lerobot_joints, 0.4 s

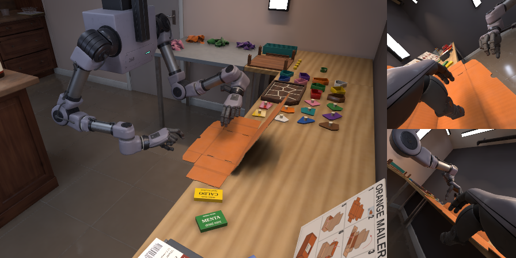R joints -34 14 125 96 -40 -86, 322 -106 828, 52 56 -65, 43 49 76, 58, tips 15 11 125, 24 82 126, 5 86 125, -11 40 66, -27 37 60. L joints 21 -6 101 52 -103 -60, 501 54 899, 4 -34 -94, -10 93 -35, 66, tips 15 -4 125, 24 -84 126, 5 -86 125, -11 -40 67, -27 -38 60. Torso joints 439. Base. Camera 900 -1032 1551, -40 76 -51, 89 46 0
{"right_j1.pos": -33.6, "right_j2.pos": 14.1, "right_j3.pos": 124.6, "right_j4.pos": 96.1, "right_j5.pos": -40.2, "right_j6.pos": -86.4, "right_grip.pos": 61, "right_thumb_x.pos": 14.8, "right_thumb_y.pos": 10.6, "right_thumb_z.pos": 124.7, "right_index_x.pos": 23.7, "right_index_y.pos": 82.0, "right_index_z.pos": 125.9, "right_middle_x.pos": 5.0, "right_middle_y.pos": 85.8, "right_middle_z.pos": 125.5, "right_ring_x.pos": -11.3, "right_ring_y.pos": 40.2, "right_ring_z.pos": 66.3, "right_little_x.pos": -27.0, "right_little_y.pos": 37.4, "right_little_z.pos": 60.0, "left_j1.pos": 21.2, "left_j2.pos": -6.4, "left_j3.pos": 100.8, "left_j4.pos": 52.3, "left_j5.pos": -103.1, "left_j6.pos": -60.0, "left_grip.pos": 68, "left_thumb_x.pos": 15.3, "left_thumb_y.pos": -4.0, "left_thumb_z.pos": 124.6, "left_index_x.pos": 23.8, "left_index_y.pos": -83.6, "left_index_z.pos": 125.8, "left_middle_x.pos": 5.0, "left_middle_y.pos": -85.6, "left_middle_z.pos": 125.4, "left_ring_x.pos": -11.3, "left_ring_y.pos": -40.3, "left_ring_z.pos": 66.7, "left_little_x.pos": -27.0, "left_little_y.pos": -37.5, "left_little_z.pos": 59.7, "t1.pos": 438.7, "forward.pos": 0.0, "left.pos": 0.0, "turn_left.pos": 0.0}

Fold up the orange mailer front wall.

{"right_j1.pos": -32.0, "right_j2.pos": 7.3, "right_j3.pos": 114.6, "right_j4.pos": 104.2, "right_j5.pos": -44.2, "right_j6.pos": -101.5, "right_grip.pos": 50, "right_thumb_x.pos": 15.1, "right_thumb_y.pos": 14.5, "right_thumb_z.pos": 124.7, "right_index_x.pos": 23.5, "right_index_y.pos": 78.0, "right_index_z.pos": 125.9, "right_middle_x.pos": 5.0, "right_middle_y.pos": 78.2, "right_middle_z.pos": 125.5, "right_ring_x.pos": -11.0, "right_ring_y.pos": 40.4, "right_ring_z.pos": 66.6, "right_little_x.pos": -27.0, "right_little_y.pos": 36.9, "right_little_z.pos": 60.2, "left_j1.pos": 26.8, "left_j2.pos": -9.5, "left_j3.pos": 90.5, "left_j4.pos": 48.6, "left_j5.pos": -99.8, "left_j6.pos": -64.1, "left_grip.pos": 52, "left_thumb_x.pos": 15.4, "left_thumb_y.pos": -12.2, "left_thumb_z.pos": 124.3, "left_index_x.pos": 23.6, "left_index_y.pos": -77.5, "left_index_z.pos": 125.7, "left_middle_x.pos": 5.0, "left_middle_y.pos": -76.9, "left_middle_z.pos": 124.5, "left_ring_x.pos": -11.3, "left_ring_y.pos": -40.3, "left_ring_z.pos": 65.7, "left_little_x.pos": -27.0, "left_little_y.pos": -37.2, "left_little_z.pos": 60.3, "t1.pos": 438.7, "forward.pos": 0.2, "left.pos": -0.3, "turn_left.pos": 0.0}
